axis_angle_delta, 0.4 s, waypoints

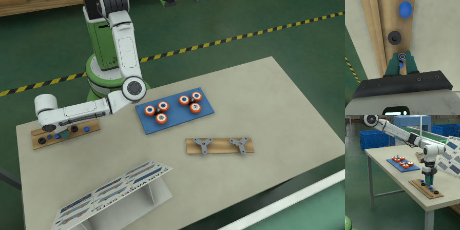R 615 -362 34, 0 0 -100, 98 22 0, 21. Base. Camera 1234 -175 1041, -45 27 -85, 39 92 8

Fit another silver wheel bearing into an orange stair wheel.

position: 0.5 2.9 7.8; rotation: 0.04 0.06 1.00 5.2; gripper: 0.0
base: 0.0 0.1 0.0
